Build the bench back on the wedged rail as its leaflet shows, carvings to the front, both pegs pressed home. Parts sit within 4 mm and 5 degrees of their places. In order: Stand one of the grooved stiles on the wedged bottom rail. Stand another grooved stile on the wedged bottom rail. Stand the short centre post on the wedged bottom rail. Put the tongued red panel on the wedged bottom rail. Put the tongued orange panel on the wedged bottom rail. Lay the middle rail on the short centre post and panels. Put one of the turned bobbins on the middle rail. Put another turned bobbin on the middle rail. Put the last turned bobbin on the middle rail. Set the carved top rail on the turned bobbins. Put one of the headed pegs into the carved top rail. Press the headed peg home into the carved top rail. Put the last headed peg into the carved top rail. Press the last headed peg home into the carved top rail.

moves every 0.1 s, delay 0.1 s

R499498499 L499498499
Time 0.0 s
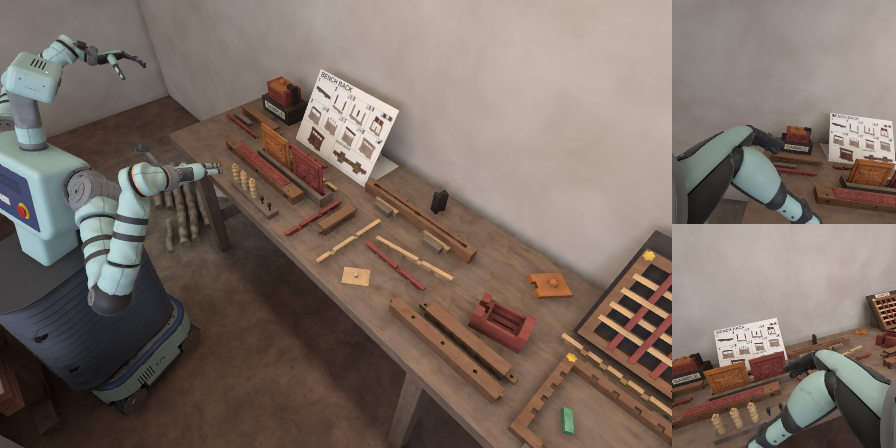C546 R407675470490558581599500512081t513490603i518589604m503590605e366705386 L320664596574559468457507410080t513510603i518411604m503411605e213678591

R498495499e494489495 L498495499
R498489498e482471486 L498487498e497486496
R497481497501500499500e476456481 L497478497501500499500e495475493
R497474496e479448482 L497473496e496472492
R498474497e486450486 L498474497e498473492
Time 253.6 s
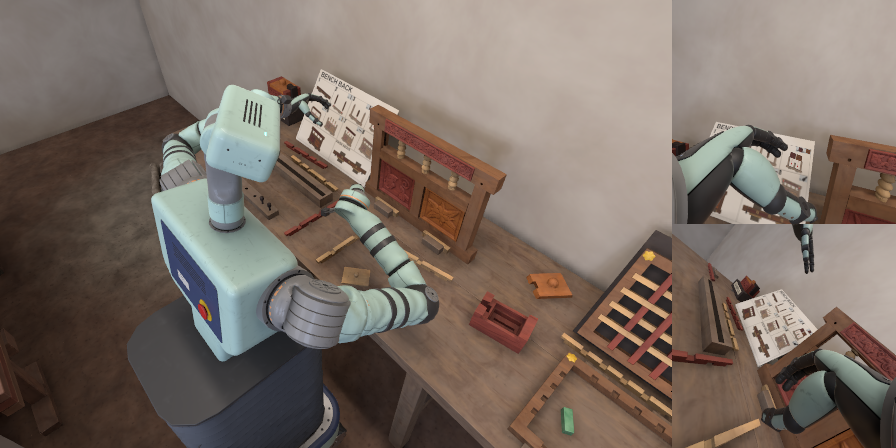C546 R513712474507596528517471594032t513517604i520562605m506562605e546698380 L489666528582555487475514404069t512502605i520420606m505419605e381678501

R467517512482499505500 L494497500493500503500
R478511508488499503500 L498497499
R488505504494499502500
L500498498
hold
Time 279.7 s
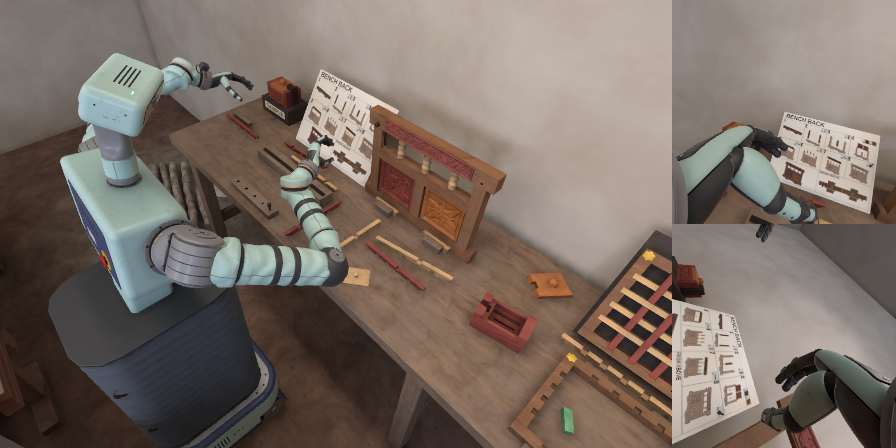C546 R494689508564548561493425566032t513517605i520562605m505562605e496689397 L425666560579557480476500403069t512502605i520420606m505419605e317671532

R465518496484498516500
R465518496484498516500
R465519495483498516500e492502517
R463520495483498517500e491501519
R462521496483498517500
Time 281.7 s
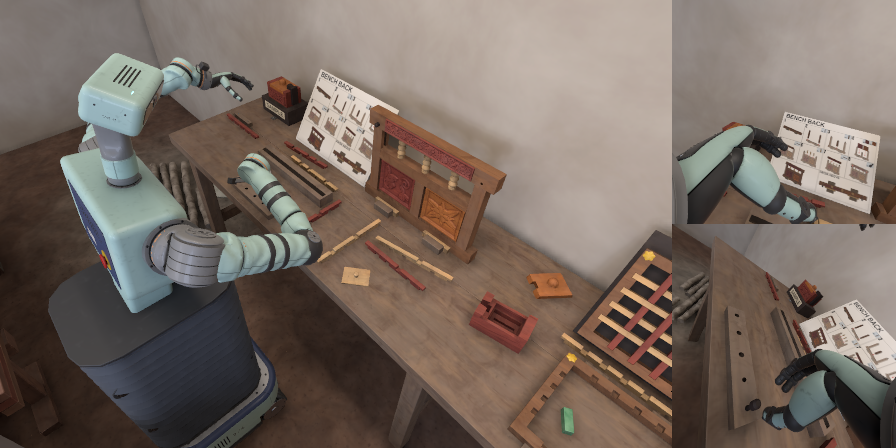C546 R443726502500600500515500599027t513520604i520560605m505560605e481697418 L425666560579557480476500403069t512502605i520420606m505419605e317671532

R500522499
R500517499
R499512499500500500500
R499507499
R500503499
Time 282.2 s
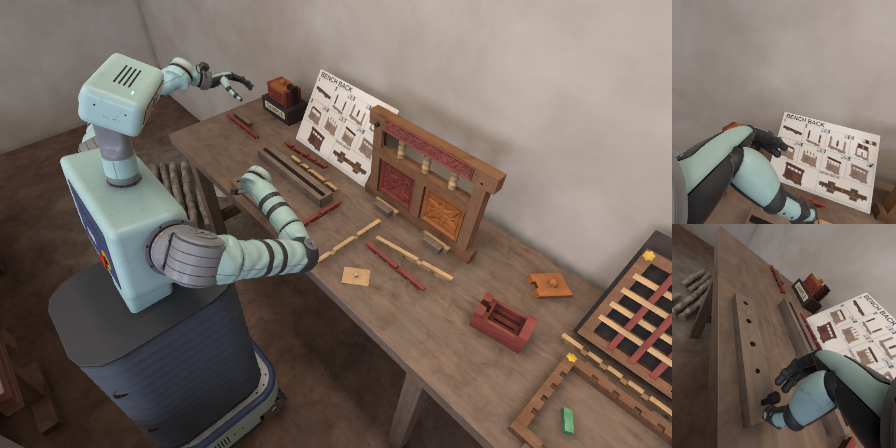C546 R443737502500600500515500599027t513519605i520559605m505559605e478702416 L425666560579557480476500403069t512502605i520420606m505419605e317671532

hold
R500499498
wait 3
Rt500505500i500495500m500495500
hold
Rt500505500i500495500m500495500
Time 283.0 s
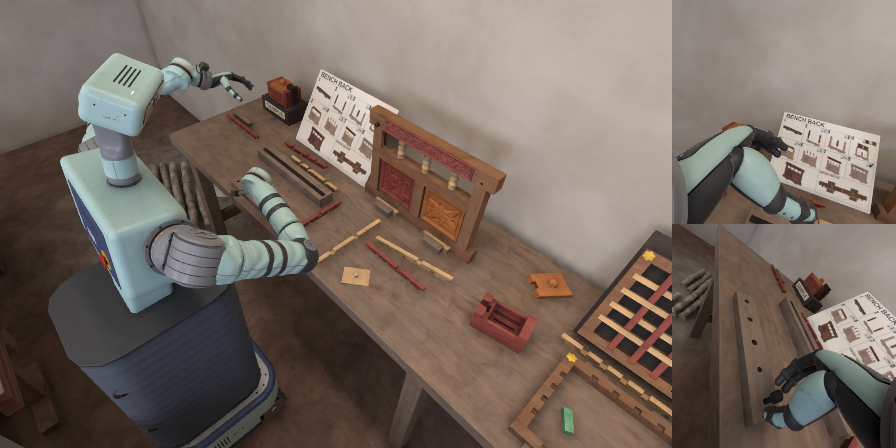C546 R443737502500600500515500599025t513520605i520558605m505558605e478702416 L425666560579557480476500403069t512502605i520420606m505419605e317671532

Rt500505500i500495500m500494500
Rt500505500i500495500m500495500
Rt500505500i500495500m500494500
Rt500505500i500494500m500494500
Rt500501500i500494500m500499500
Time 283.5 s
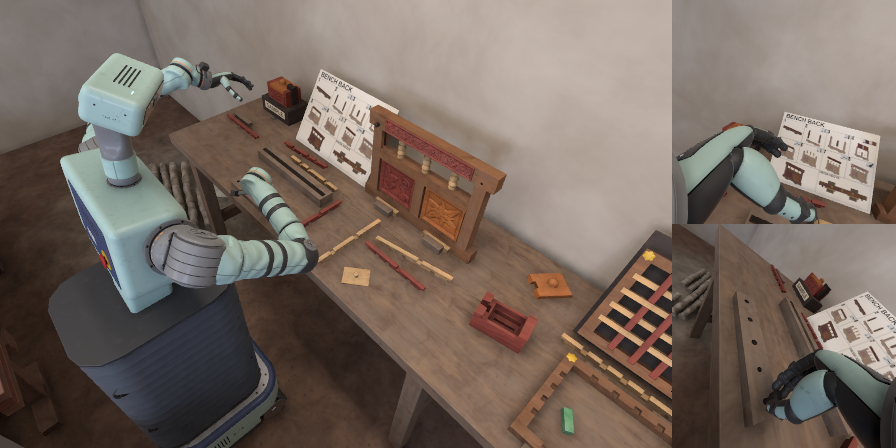C546 R443737502500600500515500599010t513528605i520550606m505550606e478702416 L425666560579557480476500403069t512502605i520420606m505419605e317671532

Rt500505498i500498499m500498498
Rt501510496i499498498m500497497
Rt501510497
R500497499t501507498m500497499
R500494499t500505499
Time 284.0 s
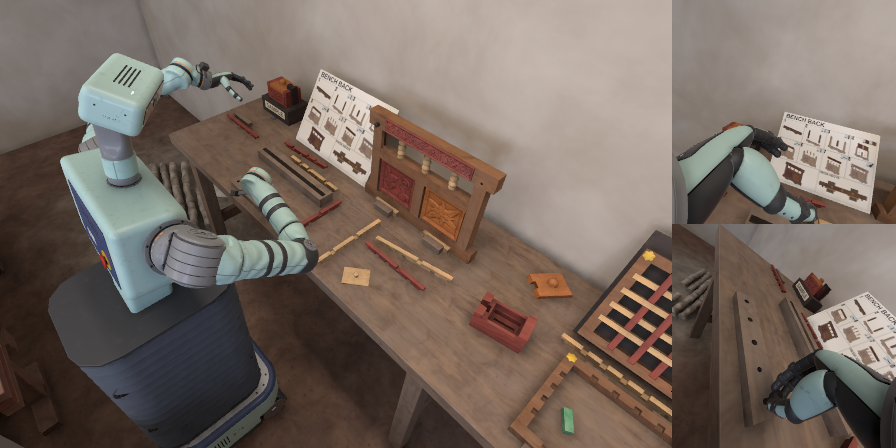C546 R443737502500600500515500599007t513529604i520549605m506549605e478702416 L425666560579557480476500403069t512502605i520420606m505419605e317671532

R500491499
R500484499e505491504
R500476498
R500470498
R499465499t501507498
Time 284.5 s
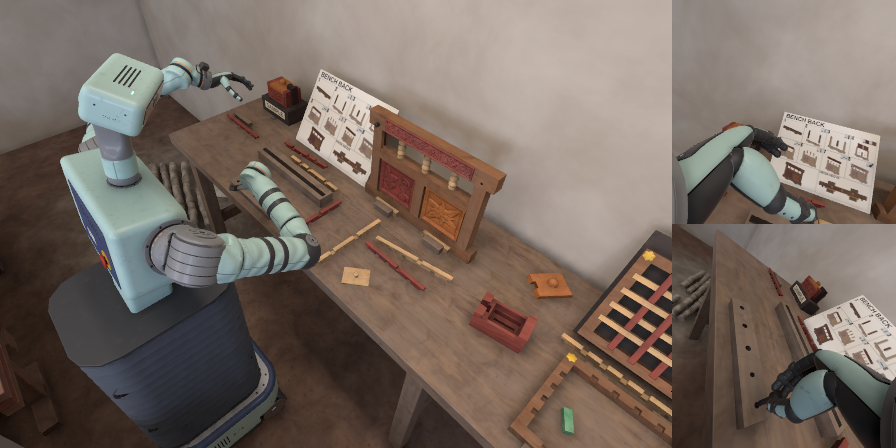C546 R443731502500600500515500599008t513529605i520549605m506549605e480699417 L425666560579557480476500403069t512502605i520420606m505419605e317671532

R500469499
R500478499
R500487498
hold
R500498499t500507498
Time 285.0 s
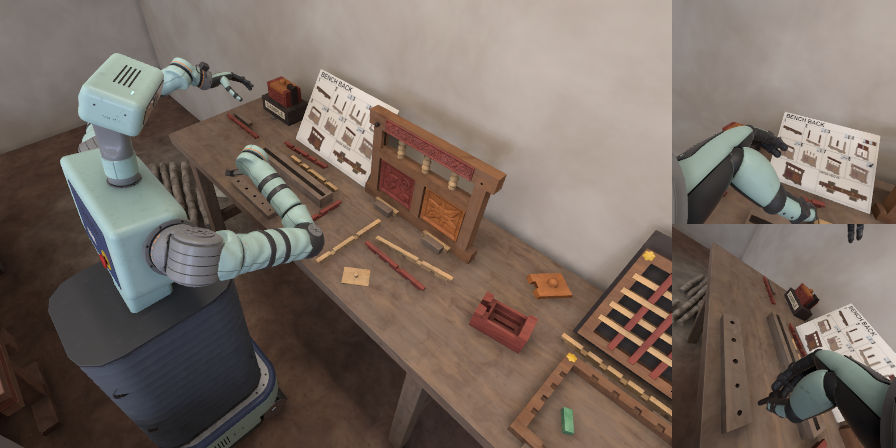C546 R443717502500600500515500599008t513529605i520549605m506549605e482693421 L425666560579557480476500403069t512502605i520420606m505419605e317671532

hold
hold
hold
R506496495502500499500
R514494491504501498500
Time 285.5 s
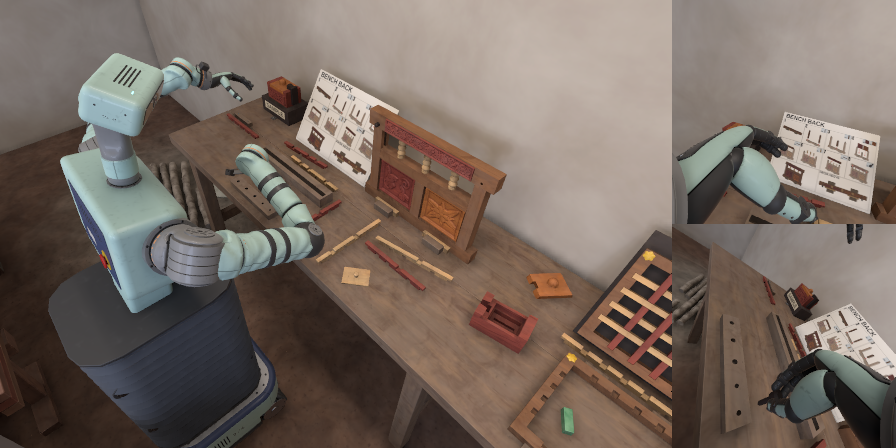C546 R443717502500600500515500599008t513529605i520549605m506549605e482693421 L425666560579557480476500403069t512502605i520420606m505419605e317671532

R526491485508503496500
R537487480511505494500
R542486477512506493500
R544486476513506492500t501508497i499496499m499496498
R545485476513505492500t501509497m499495498
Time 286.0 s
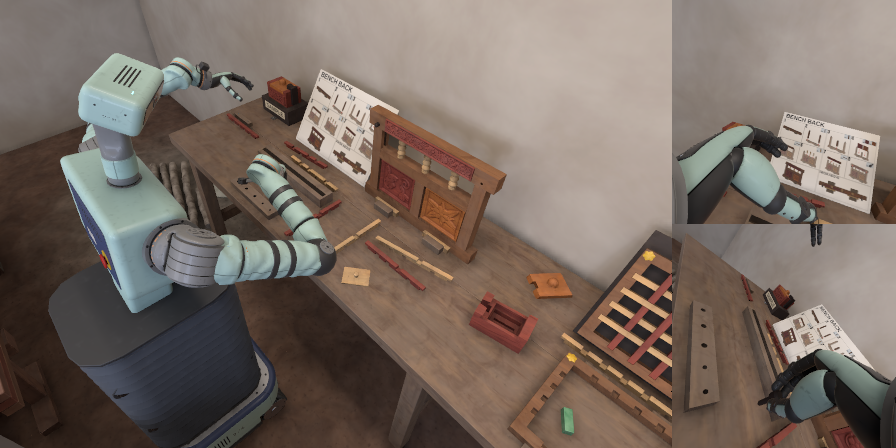C546 R459712495509598516521482596008t513529605i520549605m506549605e490694406 L425666560579557480476500403069t512502605i520420606m505419605e317671532

R545486476513505492500
R544486477513506492500t500508498
R544486477513506492500e507495455
R545486476513506492500
R545486476514506492500
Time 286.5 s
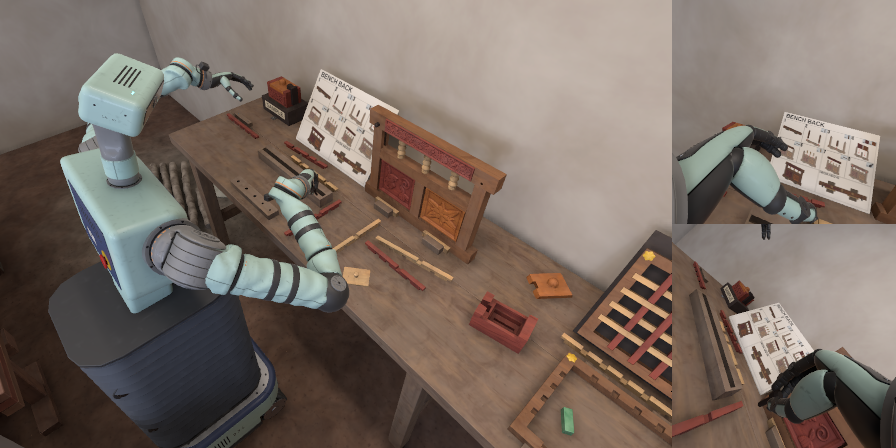C546 R485704483526589538526455586007t513529604i520549605m505548605e497694380 L425666560579557480476500403069t512502605i520420606m505419605e317671532

R545486477514505492500
R545486477513505492500
R545487477514506492500
R545487477514506492500e490505473
R545487477514506492500e489508479
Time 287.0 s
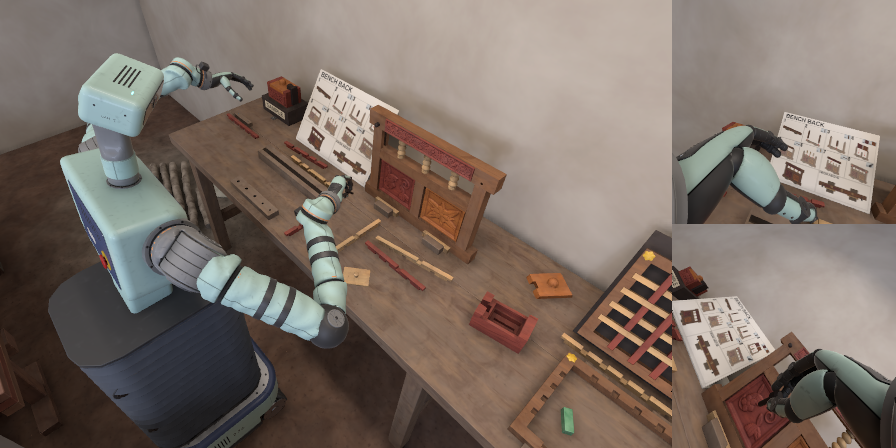C546 R511696472542572556525432568007t513529605i520549605m505548605e495693358 L425666560579557480476500403069t512502605i520420606m505419605e317671532

R546487478514506493500
R546487478514506493500
R546487477514507492500
R545487477514507492500
R545487478514506492500
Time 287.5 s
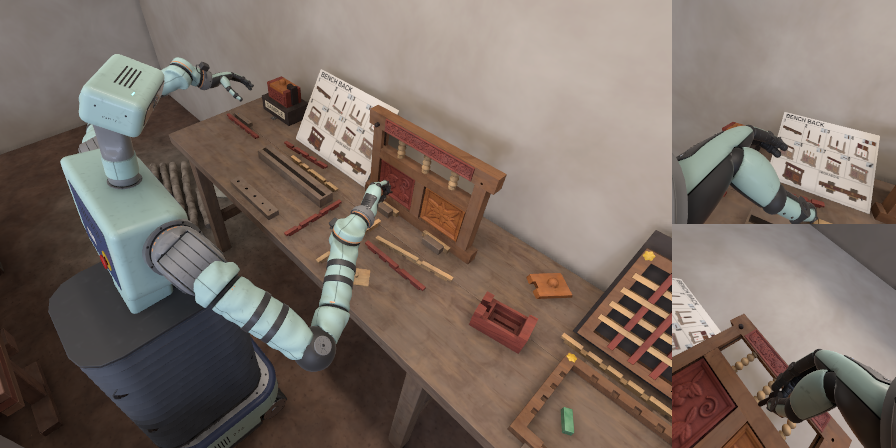C546 R537688461557549566521414546007t513529605i520549605m505548605e488700351 L425666560579557480476500403069t512502605i520420606m505419605e317671532

R546487478515506492500
R546488478514507492500
R546489478514507493500
R545489478514507493500
R543490481513506493500
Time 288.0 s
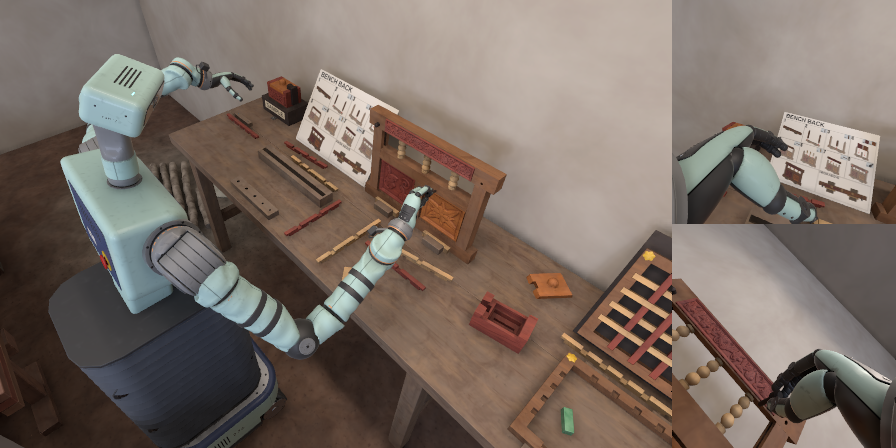C546 R563680449569522569510403520007t513529605i520549605m505548605e479716368 L425666560579557480476500403069t512502605i520420606m505419605e317671532

R540491485512505494500
R532494493510504496500
R522496501506503498500
R513497504t499508497i500495498m500497498
R506498504
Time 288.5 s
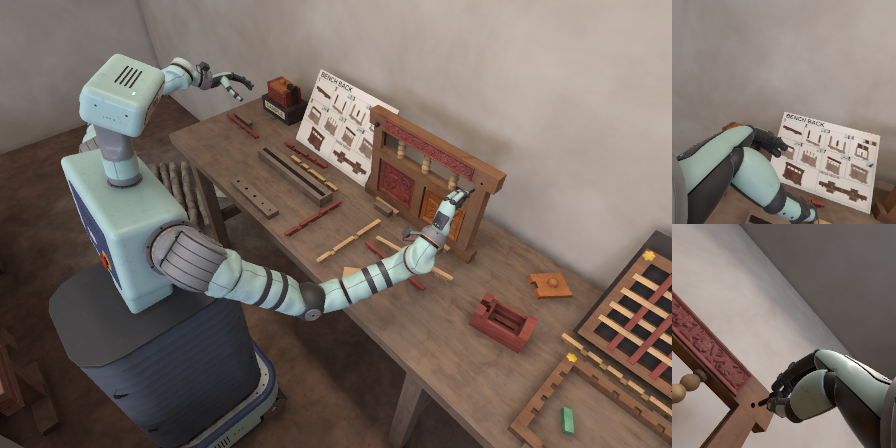C546 R583676443575502566501400501007t513529605i520549605m505548605e484710389 L425666560579557480476500403069t512502605i520420606m505419605e317671532

Rt499505498i500497499m500498499
R500499500m500497499
hold
hold
hold
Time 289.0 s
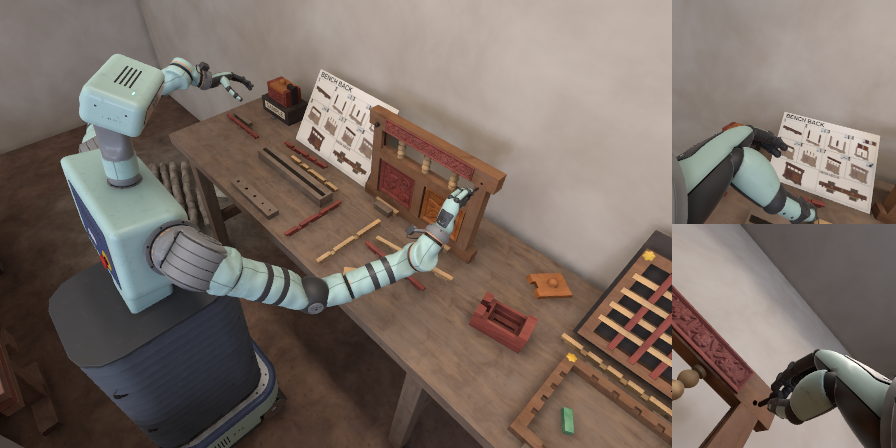C546 R585676445576502565502400501007t512529604i520548605m505549605e485709391 L425666560579557480476500403069t512502605i520420606m505419605e317671532

hold
hold
R499498500
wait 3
R499498499501500500500
hold
R500498500501500499500
R501497501
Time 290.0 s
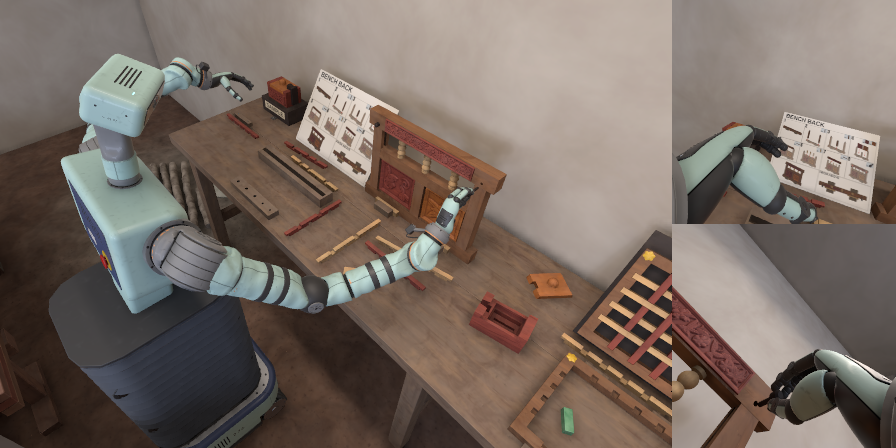C546 R585675445576501565502400500007t512529604i520548605m505549605e485709391 L425666560579557480476500403069t512502605i520420606m505419605e317671532

R501497501501499499500
R500497500501499498500
R500498500
hold
hold
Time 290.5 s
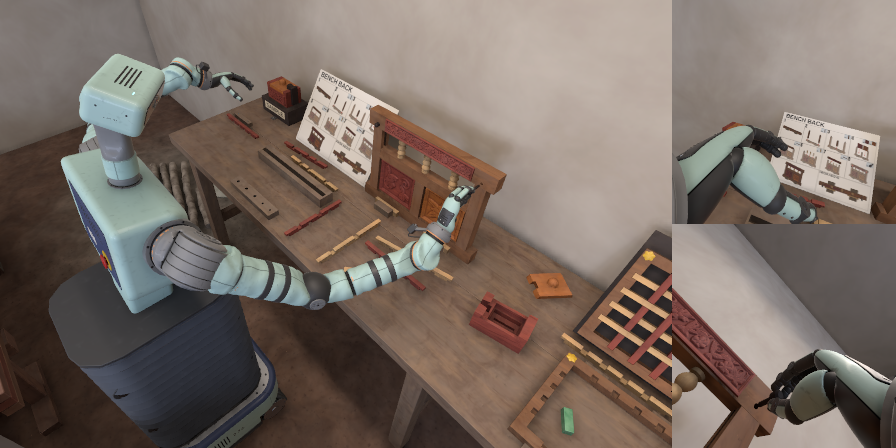C546 R585675446575498566499400499007t512529604i520548605m505549605e486707393 L425666560579557480476500403069t512502605i520420606m505419605e317671532

R499498499t501506499i499497499
hold
hold
hold
R500498499t501507498i499496499m500496499
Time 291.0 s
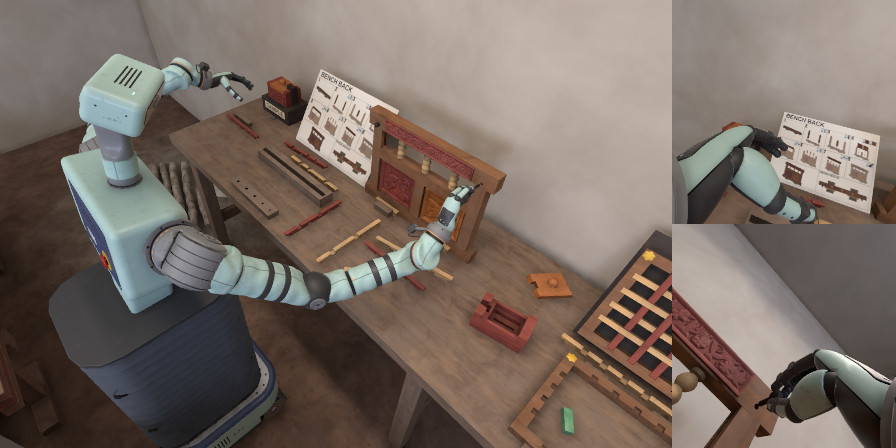C546 R585675446575498566499400499007t513529605i520548605m505549605e486707393 L425666560579557480476500403069t512502605i520420606m505419605e317671532

R501498500t501509497i499495498m500495498
R503498501
R504498502500499500500
R504498503
R504497503
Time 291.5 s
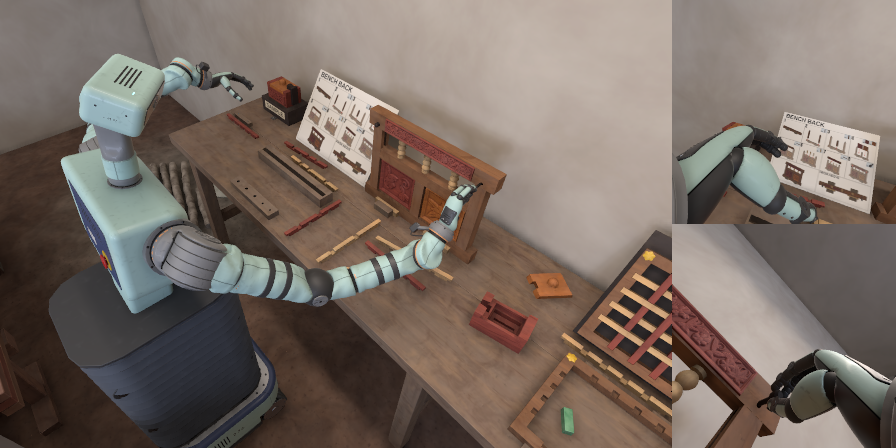C546 R587675447575498567499400499006t513530604i520548605m505549605e488705394 L425666560579557480476500403069t512502605i520420606m505419605e317671532

R503498502
R503498502
R502498502
hold
R500498500
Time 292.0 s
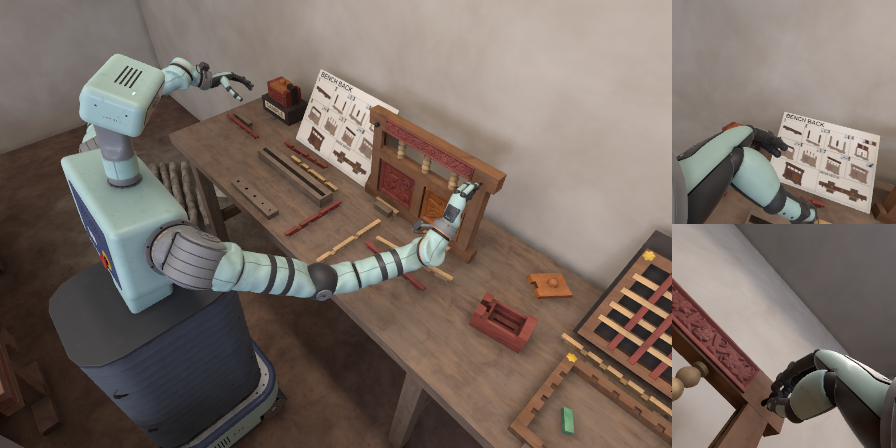C546 R589675449574498567499400499006t513530604i520548605m505549605e490701395 L425666560579557480476500403069t512502605i520420606m505419605e317671532

hold
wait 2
Rt501513496i498494498m500494498
R500498500t501514495i498493498m500493497
R502498502
R504498503
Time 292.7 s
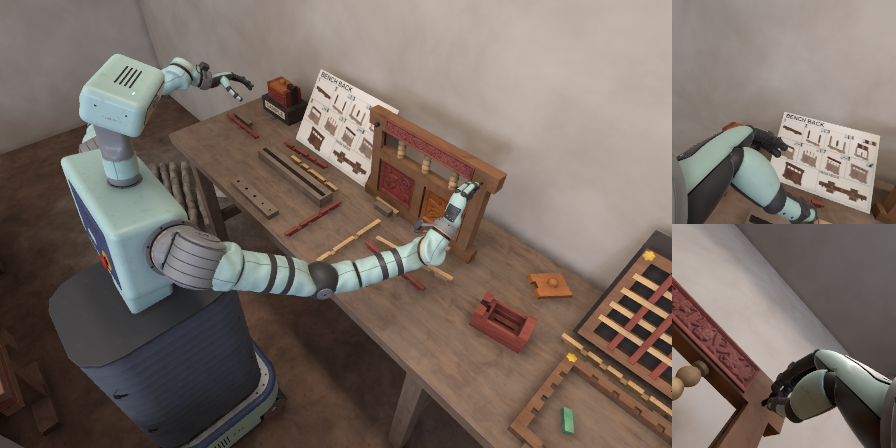C546 R590674449575498567499400499006t513530604i520548605m505549605e490700396 L425666560579557480476500403069t512502605i520420606m505419605e317671532

R504499503
R504498504
R505498504500500500500t501515494i498492496m500492496
R506499505t501517493i498491496m499491496
R505499505t501519492i498490496m499490495
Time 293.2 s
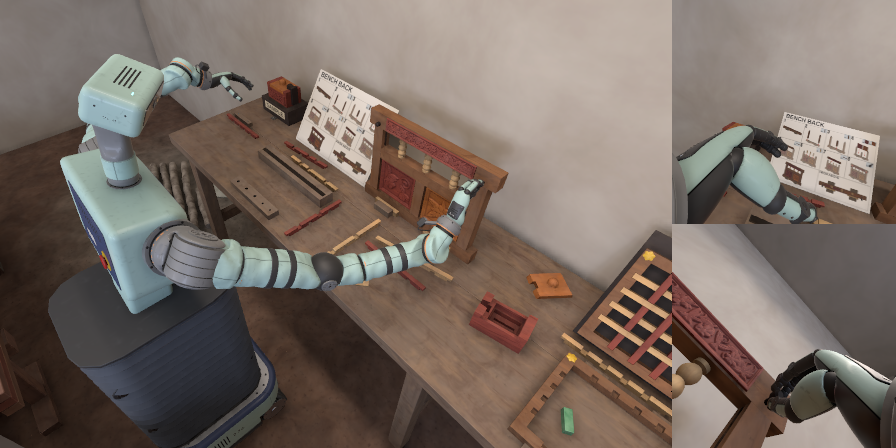C546 R593674452574498567499400498006t513530604i520548605m506549605e493695398 L425665560579557480476500403069t512502605i520420606m505419605e317671532

R505499505i498491497
R506498505
R506498506e513465506
Re510472504
hold
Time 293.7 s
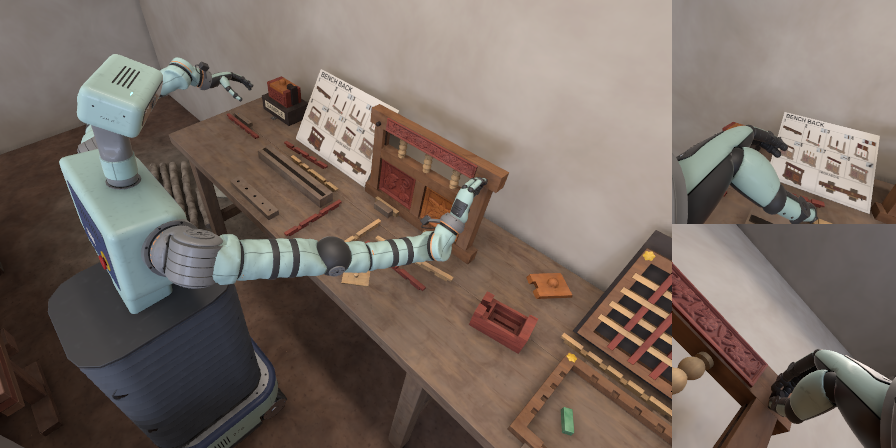C546 R595674454574498567499400498005t513531604i520548605m505548605e498683400 L425665560579557480476500403069t512502605i520420606m505419605e317671532

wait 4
Rt501509497i499495498m500495498
Rt500499500i500499500m500499500
Ri500501500m500501500
Rt500499500i500502500m500502500
Rt500498500i500503500m500502500
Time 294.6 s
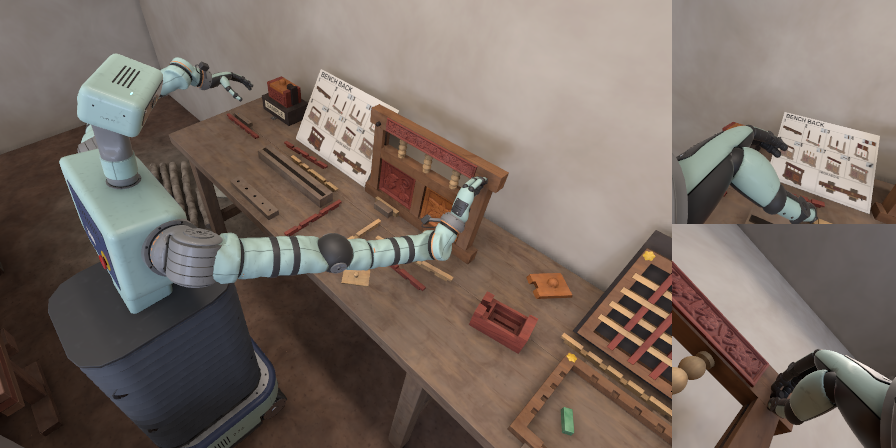C546 R595674454574498567499400498007t513530604i520549605m505550605e499681401 L425665560579557480476500403069t512502605i520420606m505419605e317671532

Rt500497500i500503500m500503500
Rt500492501i500507500m500506500
Rt500490501m500506500
Rt500489502i500504500
Rt500488502m500501500
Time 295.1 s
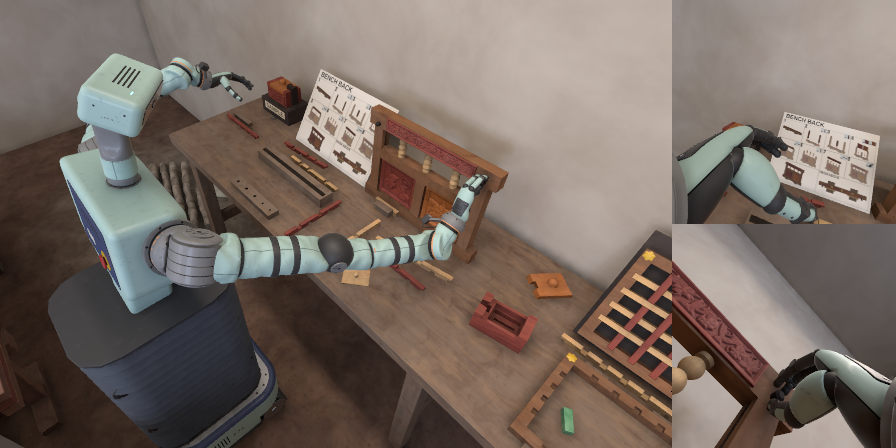C546 R596674454574498567499400498016t513528603i520556605m505556605e499680401 L425665560579557480476500403069t512502605i520420606m505419605e317671532

R498500499t500488502
R496500497t500487502
R491501493t500487502
R486500489t500492501
R482498485t500498500
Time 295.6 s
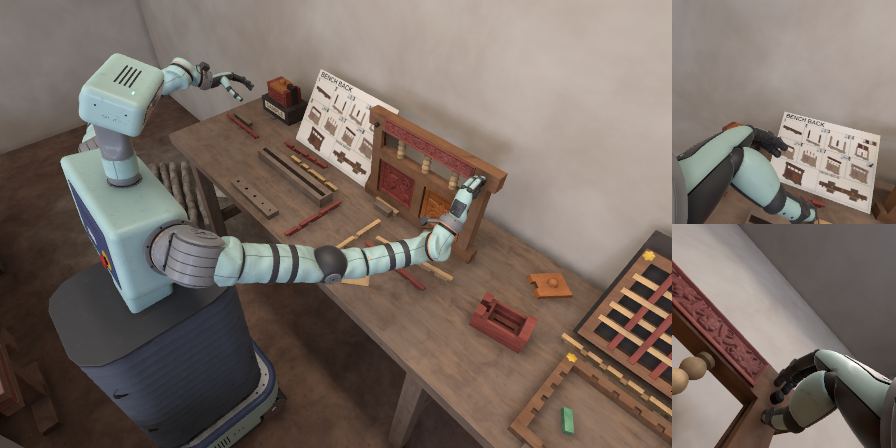C546 R594675453574499567499400499029t513515605i520557605m505557605e495690400 L425666560579557480476500403069t512502605i520420606m505419605e317671532

R480498484t500504500
R483498486t500507500
R488498490t500507500
R493499493
R496499496
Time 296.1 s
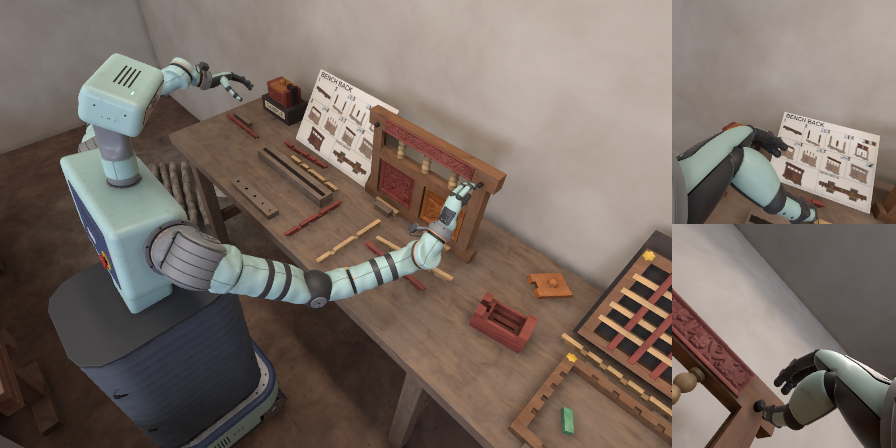C546 R586674446575499567499400499024t513521605i520557605m505557605e487706393 L425665560579557480476500403069t512502605i520420606m505419605e317671532

hold
hold
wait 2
Rt500507499i500495500m501495500
R500499500
R502499501i500495500m500495500
